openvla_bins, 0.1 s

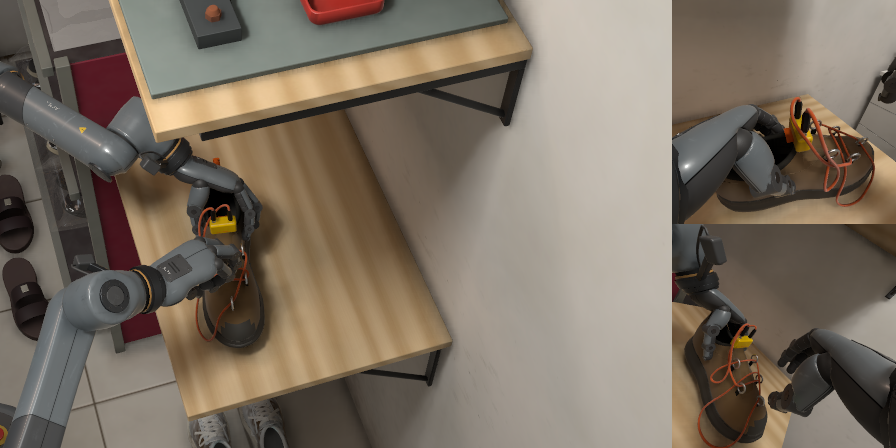R -183 78 1641, 30 32 90, 72 -69 0, 40, tips 17 18 123, 26 75 125, 6 75 125, -13 40 67. L -176 15 1791, 12 93 34, -97 18 -17, 54, tips 6 -9 123, 26 -76 125, 6 -82 124, -16 -89 121. Camera 1558, 5 -59 -81

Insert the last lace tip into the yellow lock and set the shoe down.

128 128 128 128 128 128 107 128 128 128 128 128 128 128 128 128 128 128 128 128 128 128 128 128 128 105 128 128 128 128 128 128 128 128 128 128 128 128
